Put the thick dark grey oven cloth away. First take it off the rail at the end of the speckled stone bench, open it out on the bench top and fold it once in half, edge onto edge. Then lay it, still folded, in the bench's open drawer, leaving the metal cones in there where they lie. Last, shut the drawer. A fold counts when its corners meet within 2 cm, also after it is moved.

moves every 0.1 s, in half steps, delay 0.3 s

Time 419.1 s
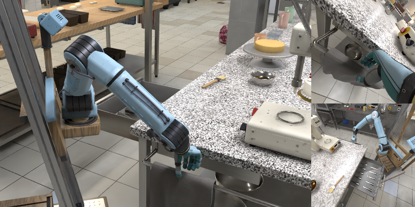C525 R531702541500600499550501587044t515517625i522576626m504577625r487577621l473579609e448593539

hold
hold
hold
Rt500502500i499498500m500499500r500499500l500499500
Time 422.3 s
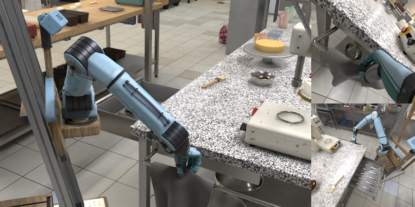C525 R531701541500600499549501587004t515539622i520558625m505559624r487559621l472558609e448593539

R498492501t502514495m500497499l500499500
R499490503i499489496
R500488507m500496499l500498500
R502486512t502515495
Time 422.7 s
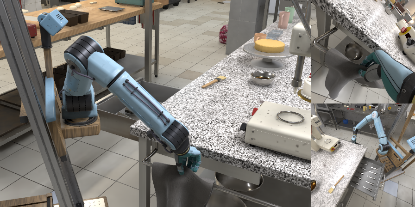C525 R531701541500600499550501587004t515540623i521558625m505558624r487557620l472557609e448592540

R509480520i500488496
R513476527t502515494
R516470532t502515494m500496498l500499500
R516466532i499487495m500495498
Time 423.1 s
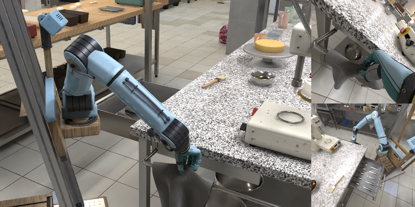C525 R531699542500600499549501587003t515540623i521558625m505558625r487557620l472555609e448591541

R515460530
R513454527
R511448528t501516494
R513440531l500499500
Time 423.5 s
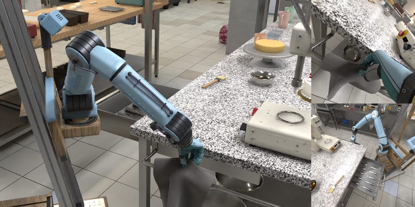C525 R534694547500600499550501587003t516540623i522558626m504557625r487557620l472554609e449588544

R517438538497500502500i498487495
R518442536491500505500t501517493
R523448544484500509500
R528456553477498513500
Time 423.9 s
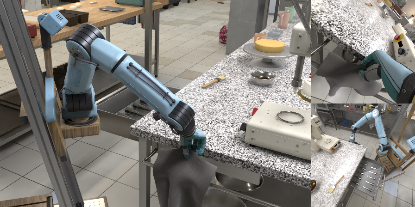C525 R536686551500600499550501587002t516540623i522558626m504555625r487557620l472553609e449583550

R534468563472500516500
R538478570469500518500
R540486578468500516500
R542490582470500515500
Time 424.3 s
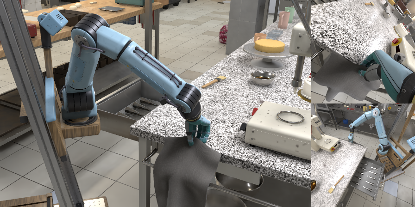C525 R541678559494599490549512586003t515540623i520558626m504556624r487557620l472553609e454576561

R544492585475500512500
R546496584481500511500
R546498584486500508500m500496499
R546500584490500506500
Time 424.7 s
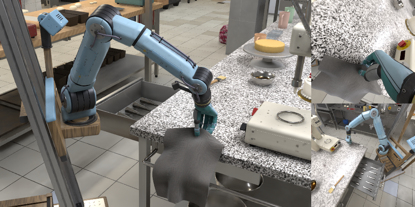C525 R548675571484595472547533582003t515539623i520558626m504556624r487557620l472553609e464573575

R545500587493500504500
R545500587493500504500
R546500584492500502500
R546500584492500502500i500487496
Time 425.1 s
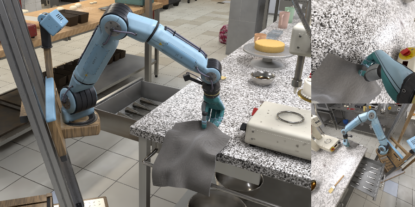C525 R556675585479591464545542579002t515539624i520557625m504556624r487557620l472553609e473574582

R539500572
R529500559497498502500t502518493
R516498537l500499500
R508498518i500487495
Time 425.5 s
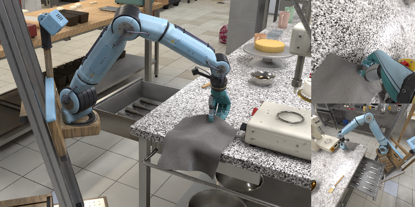C525 R564676600477589460544546577003t515539624i520557626m504555624r487557620l472553609e482577589

R501498506
Rt502519492
hold
hold
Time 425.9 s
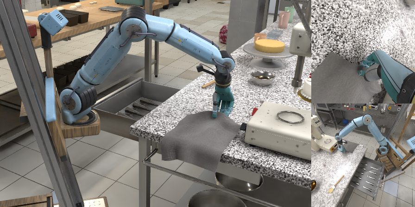C525 R567676606477588459543547577003t516538624i522556626m504555624r487557620l472552609e485579591

hold
R500498504
R502498508
R505498513
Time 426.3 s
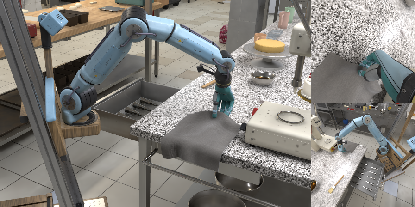C525 R568676606477588459543547577002t516538624i522556626m504555624r487557620l472552609e485579591

R506496515
R506496515
R504496511
R501498509
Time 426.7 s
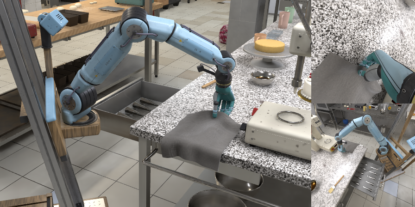C525 R568676607477588459543547577002t516538624i522556626m504555624r487557620l472552609e485579592

hold
hold
hold
R497496499
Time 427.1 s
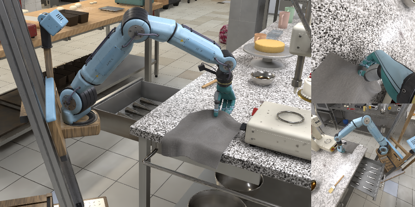C525 R569676609477588459543547577002t516538624i522556626m504555624r487557620l472552609e486580592

R497494499t500512496i498494498m500502500r500505501l499505501
Rt499492500i499511500m500515501r500516502l498516502
R498494501t499475501i499524500m500524501r500521501l499525501
R498494501t499471501l501525499
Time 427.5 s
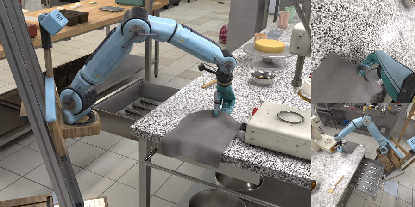C525 R569676609477588459543547577002t516538624i522556626m504555624r487557620l472552609e486579592

R498490501i500517499m500514500r500512499l502516498
R498470501507502496500t500492499l502509498
R498450501514502492500r500504500
R493440492520500486500i500501500
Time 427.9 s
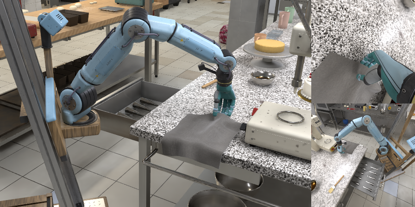C525 R569675609477588459543547577049t515514625i521578626m504578625r487578622l471580610e486579592

R487444482525500483500l500501500
R475452461530500480500
R465462444534500476500
R458472434536500475500
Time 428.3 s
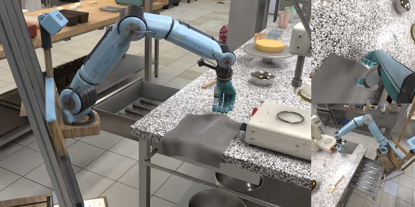C525 R569668609481592466546538580058t515510624i521584625m504583625r487584622l473586609e479576589

R456480431536500475500
R456484431534500476500e423504413
R458486432534500476500
R458488432533500477500
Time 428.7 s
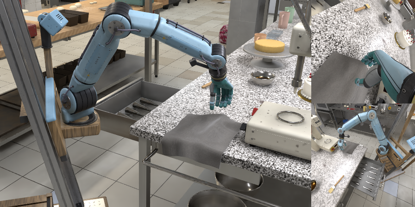C525 R564662600495599486549515586058t515510624i521584625m504583625r487584622l473586609e466573577

R458488432533502477500
R457488433533502477500
R457490433534500476500
R457494433534500476500
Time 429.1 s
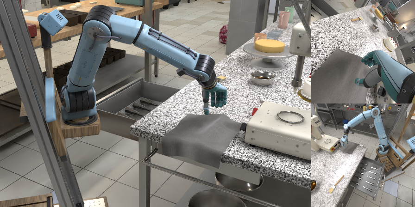C525 R558660589510599506550490586058t515510624i521584625m504583625r487584622l473586609e453576562

R458498432534500476500
R458506432533502477500
R458514434533502477500
R459524436533502477500
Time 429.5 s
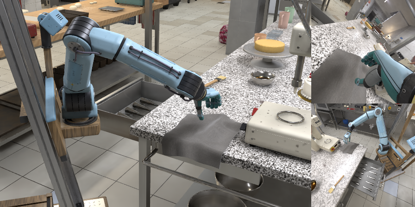C525 R551659578524594526547466581058t515510624i521584625m504583625r487584622l473586609e440584545

R460532438533502477500
R461538437531504478500
R460542438531504478500e449606435
R460544435531506478500e461586453
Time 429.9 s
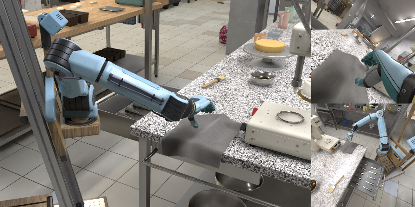C525 R545661567537582543541444572058t515510624i521584625m504583625r487584622l473586609e429600530

R460548438533504477500e477570465
R465550446529504479500e490564471
R471554454526504481500e497566471
R480560470521502484500e508562474
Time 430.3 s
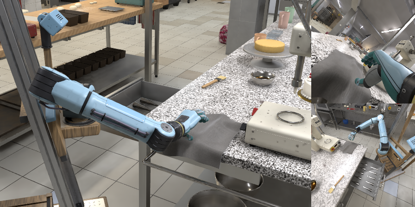C525 R539668556549567556534426558058t515510624i521584625m504583625r487584622l473586609e421616520

R488564484516500488500e520552479
R494558494512500493500e530534488
R496546498507500496500e532516495
R497526499503500498500e525504499
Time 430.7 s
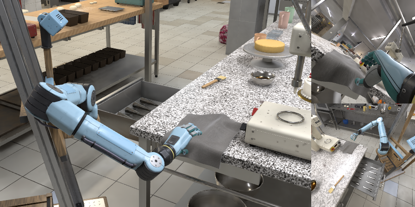C525 R534678549557551564526415545058t515510624i521584625m504583625r487584622l473586609e422627516

hold
hold
hold
R503496514t500503500i500498500m500498500r500498500l500497500
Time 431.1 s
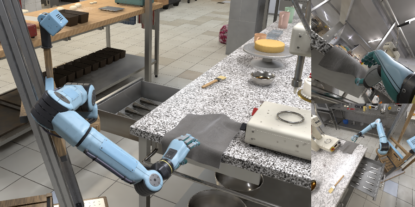C525 R534685548558547567523412541058t515510624i521584625m504583625r487584622l473586609e426629515

R507496524t500506500i500495500m500495500r500495500l500494500
R510496533i500495500m500495500r500495500l500494500
R510496533t500505500i500495500m500495500r500495500l500494500
R510496533t500504500i500495500m500495500r500495500l500494500
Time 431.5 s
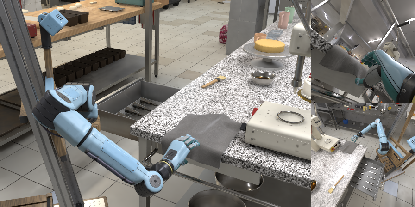C525 R535685549558547567523412541053t515513624i521581625m504581625r487582622l473583609e426629515

R509496532i500495500m500495500r500495500l500494500
R507496524t500503500i500495500m500495500r500495500l500495500
R502494512t500504500i500495500m500495500r500495500l500495500
Ri500495500m500495500r500495500l500495500
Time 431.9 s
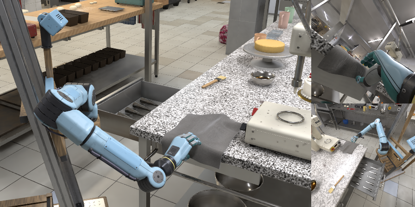C525 R537685555558547567523412541041t515518624i521575625m504574625r487575622l473575609e428628515

R498494501t500504500i500495500m500495500r500495500l500495500
R498494501t500504500i500495500m500495500r500495500l500495500
R498494501t500504500i500495500m500495500r500495500l500495500
R498494501t500504500i500495500m500495500r500495500l500495500
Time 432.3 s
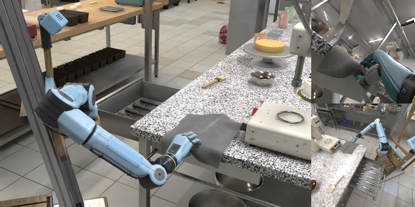C525 R537685556558547567524412541031t515522624i521569625m504568625r487569622l473568609e428628515

R498494501t500504500i500495500m500494500r500495500l500495500
R499494503t500504500i500494500m500494500r500495500l500495500
R499494503t500505500i500494500m500494500r500495500l500495500
Rt500505500i500493499m500494499r500495500l500495500
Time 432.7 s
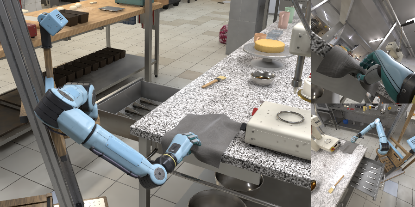C525 R537684556558547567523412541022t515526624i521564626m504562626r487562622l473562609e428628516

R498496501t500505500i500493499m500493499r500495500l500495500
R498496501t500505500i500493499m500493499r500495500l500495500
R498496501t500505500i500493499m500493499r500494500l500495500
R498496501t500506500i499492499m500498499r500494500l500495500
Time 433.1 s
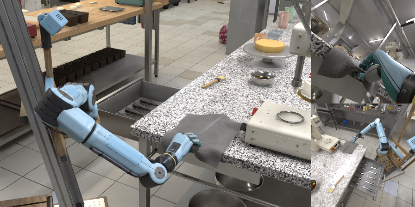C525 R537683557558547567523412541011t515531624i521559626m504557626r487556622l472556609e428627516

R498496501t500507500i499492499r500494500
Rt500508499i499491498
R499492503t500509499i500496498
R502472508493500504500t501509497i499492497m500495498
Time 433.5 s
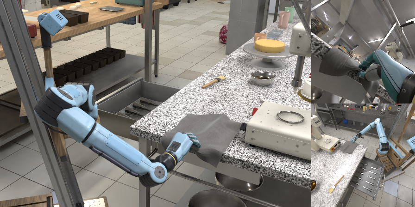C525 R537682556558547567523412541006t515535625i521555627m504556627r487549622l472550609e428627516

R505448513488500507500t501516495i499488496m500493498
R509426525479500512500t502523492i499486495m501492497e510390550
R515414530474500515500t503524492e525358576
R522406543467500519500i498487495e534340600
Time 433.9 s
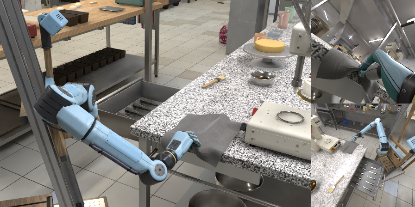C525 R538679557557550565525414544002t514535626i521552626m504552626r487547622l472549609e427622518

R528404553464500521500m500494497e535342618
R529408559459500521500t502524491e541348636
R529414559461500520500e540364643
R529416559461500520500
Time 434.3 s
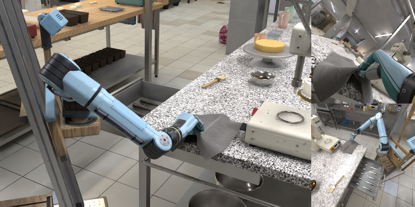C525 R541664563551567555534426559001t515536626i522552626m504552626r487547622l472549609e432596533

R531418558464502521500i498487495
R533422562462502522500
R535428565462500522500
R537438573461500520500
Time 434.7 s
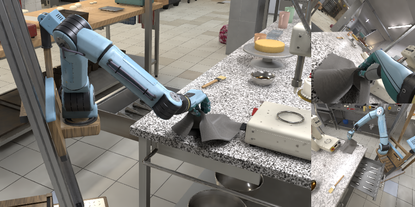C525 R546650572541583537542447574001t515535626i523551626m504551625r487547622l472549609e438575557

R540450578463500519500
R544462585463500519500
R549472589463500519500
R553478596461500520500
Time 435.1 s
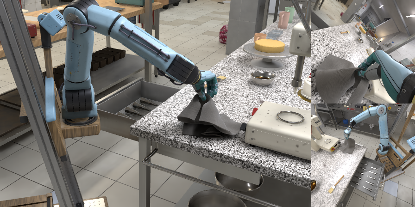C525 R553640584529594516547471583000t515535626i523551626m504551625r487547622l472549609e443565577

R555484600462500522500
R556492602464500521500
R556502602463502519500
R555516604464502518500
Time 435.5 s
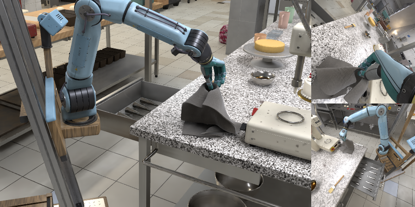C525 R561637599517598494549497587000t515535626i523550626m504550625r487547622l472549609e451563588

R556526606464500518500
R557534608464500518500
R557538608464500518500
R557542608466500517500
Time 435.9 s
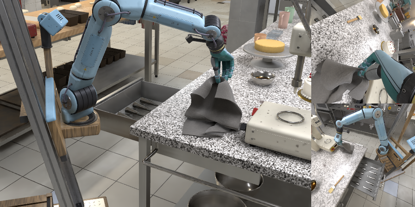C525 R571639616505596473548521585000t515535626i523550626m504550625r487547622l472549609e465566595

R556548606470500515500
R553556601475500512500
R550564596479500512500
R548568588484500509500
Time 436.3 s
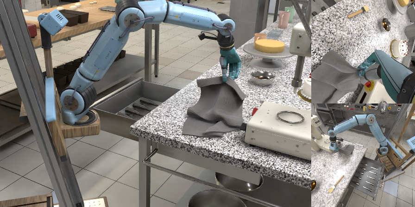C525 R581646633494589455545543578000t515535626i523550626m504550625r487547622l472549609e485575607

R547570586488500507500
R542564582492500502500
R539558577497500499500
R537548569504500495500
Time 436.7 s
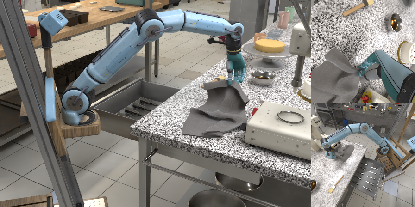C525 R590658649488583446542554573000t515535626i523550626m504550624r487547622l472549609e500588620

R535538561510500494500
R527528551512500493500
R520520539512500493500
R510510522
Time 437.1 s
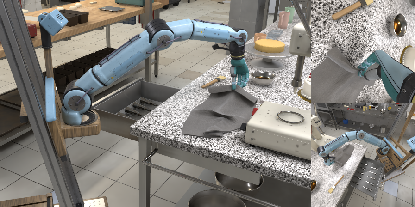C525 R597667661489584446543553574000t515535626i523550626m504550624r487547622l472549609e508599628

hold
R499498503
hold
R498496501
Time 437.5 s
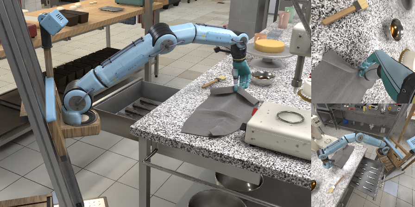C525 R600670667492587451544548576000t515535626i523550626m504550625r487547622l472549609e510601629

hold
hold
hold
hold
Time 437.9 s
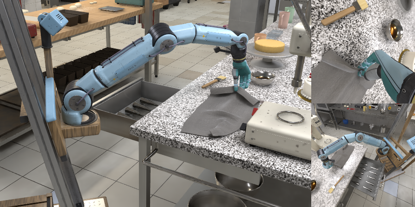C525 R600670667492587451544547576000t515535626i523550626m504550625r487547622l472549609e510601629

hold
hold
hold
hold
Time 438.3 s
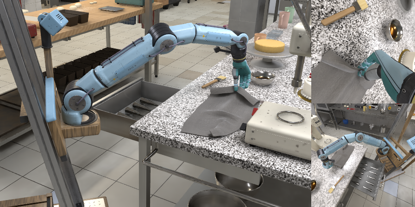C525 R600670667492587451544547576000t515535626i523550626m504550625r487547622l472549609e510601629

hold
hold
hold
hold
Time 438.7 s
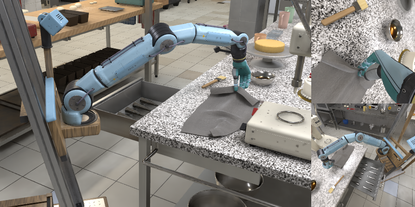C525 R600670667492587451544547576000t515535626i523550626m504550625r487547622l472549609e510601629

hold
hold
hold
hold
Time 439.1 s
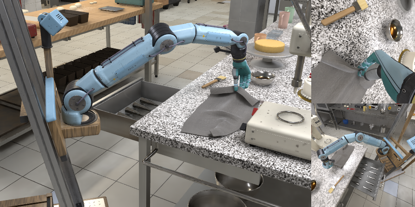C525 R600670667492587451544547576000t515535626i523550626m504550625r487547622l472549609e510601629

hold
hold
hold
hold
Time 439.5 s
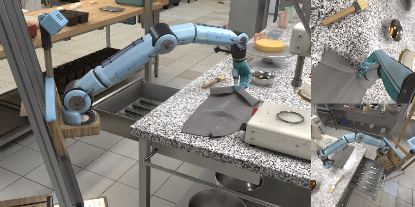C525 R600670667492587451544547576000t515535626i523550626m504550625r487547622l472549609e510601629

hold
R497496499t502518494i497495498m500501500r499505501l498505501
R497494499t501498499i498513502m500514502r498522502l496517503
Rt500479499i500529501m500525501r499530501l499530501
R498494501t501474499i500530500m500527500r499531499l502529499
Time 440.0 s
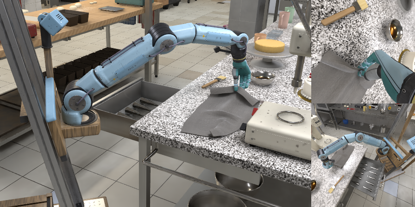C525 R600670667492587451544547576000t515535626i523550626m504550625r487547622l472549609e510601629

R498494501t500478499i499522498r502517498l503519498
R498494501t500490499i499511498m500511500r502508498l502509498
R497490499502498499500m500505500
R497474499510500494500m500503500
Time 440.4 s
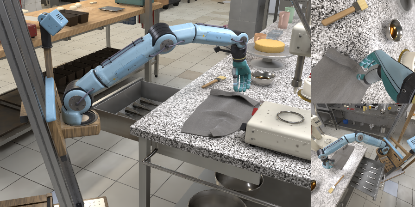C525 R600670667492587451544547576048t515515625i522577627m504577626r486580623l471581611e510601629

R496458498521500488500r500501500
R494446490530500483500
R489446481535500480500
R482454464538500483500
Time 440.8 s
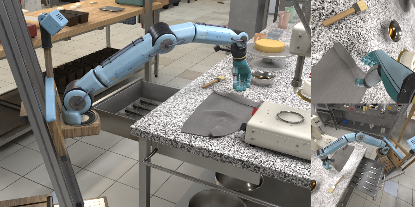C525 R600667667493588454545544578061t515509624i521584626m504584626r488584621l472586609e508598626

R473468449540502486500
R462492422541502495500e454468372
R455512406540502502500
R456522408536502507500
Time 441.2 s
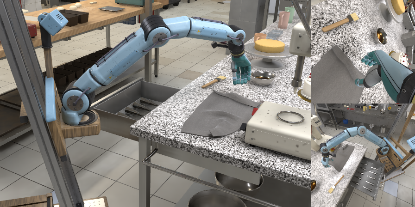C525 R599659664503596473548522585061t515509624i521584626m504584626r488585622l472586609e500588612

R464520426529502506500
R477512456517502506500
hold
hold
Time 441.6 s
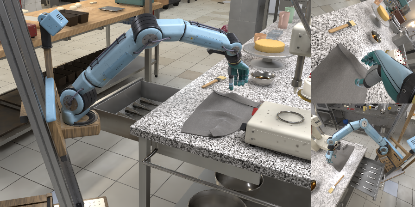C525 R592662650503600495549503587061t515509624i521584626m504584626r488585622l472586609e494586591

hold
hold
R497498499
hold
